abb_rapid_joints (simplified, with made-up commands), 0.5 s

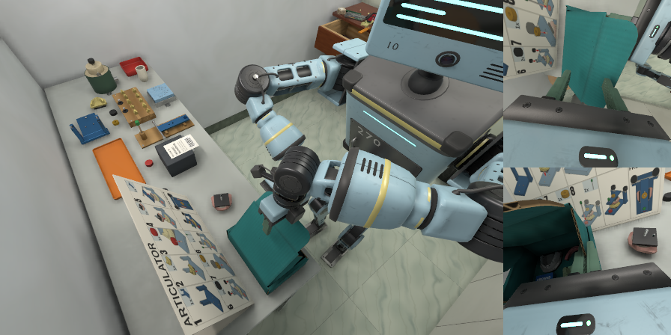R joints 121 22 -122 119 -164 87 122, 556 -86 92, 92 -2 -40, -4 -100 -3, 3. L joints 139 8 -108 75 -67 81 -28, 556 12 208, 9 -1 -100, -100 0 -9, 59. Torso joints 424. Base. Camera 765 177 781, -36 -48 -80, -81 59 1
T_ROB_R: MoveAbsJ [121.1,21.5,-121.8,119.5,-164.3,87.2,122.1], v10, fine, tool0;
T_ROB_R: g_MoveTo 2.5;
T_ROB_L: MoveAbsJ [139.2,7.8,-108.2,74.6,-67.2,80.6,-28.1], v10, fine, tool0;
T_ROB_L: g_MoveTo 59.4;
Set_torso [423.8];
Set_base [0.0,0.0,0.0];

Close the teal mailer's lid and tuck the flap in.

T_ROB_R: MoveAbsJ [121.3,21.6,-121.6,119.4,-163.9,87.1,122.0], v10, fine, tool0;
T_ROB_R: g_MoveTo 3.6;
T_ROB_L: MoveAbsJ [136.3,8.3,-110.7,78.2,-69.9,76.0,-25.6], v100, fine, tool0;
T_ROB_L: g_MoveTo 59.6;
Set_base [0.0,-0.2,0.0];
